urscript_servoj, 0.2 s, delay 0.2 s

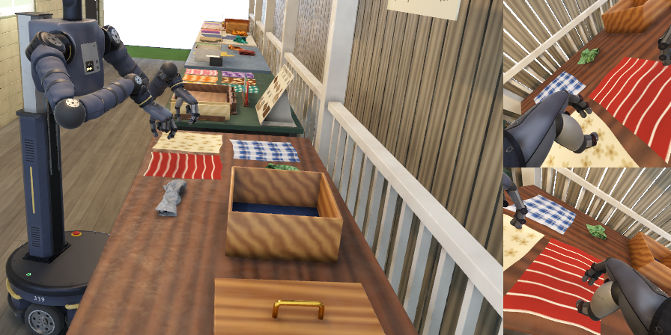R joints 52 43 -69 130 32 -82 75, 449 -83 127, -2 16 -99, 99 11 0, 36, tips 15 21 124, 24 72 125, 6 73 125, -10 40 66, -21 39 60. L joints 22 36 -30 129 30 -90 44, 461 147 128, -3 -15 -99, -99 11 1, 37, tips 15 -21 124, 23 -73 125, 7 -73 125, -10 -41 65, -21 -39 60. Torso joints 695. Base. Camera 1107 -1881 686, -16 93 -33, 98 20 8
servoj([0.9051, 0.7505, -1.2071, 2.2623, 0.5585, -1.4310, 1.3005]) # right
rq_move(160) # right
set_thumb([0.015, 0.021, 0.124]) # right
set_index([0.024, 0.072, 0.125]) # right
set_middle([0.006, 0.073, 0.125]) # right
set_ring([-0.010, 0.040, 0.066]) # right
set_little([-0.021, 0.039, 0.060]) # right
servoj([0.3899, 0.6291, -0.5209, 2.2580, 0.5310, -1.5633, 0.7743]) # left
rq_move(157) # left
set_thumb([0.015, -0.021, 0.124]) # left
set_index([0.023, -0.073, 0.125]) # left
set_middle([0.007, -0.073, 0.125]) # left
set_ring([-0.010, -0.041, 0.065]) # left
set_little([-0.021, -0.039, 0.060]) # left
set_torso([0.695])
set_base([0.000, 0.000, 0.0000])

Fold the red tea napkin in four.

servoj([0.9143, 0.7926, -1.2246, 2.0414, 0.6026, -1.2220, 1.0559]) # right
rq_move(159) # right
set_thumb([0.015, 0.022, 0.124]) # right
set_ring([-0.010, 0.040, 0.065]) # right
servoj([0.4411, 0.4286, -0.7219, 2.1262, 0.1828, -1.6900, 0.9409]) # left
set_thumb([0.015, -0.020, 0.124]) # left
set_index([0.024, -0.073, 0.125]) # left
set_base([0.000, 0.000, 0.0006])
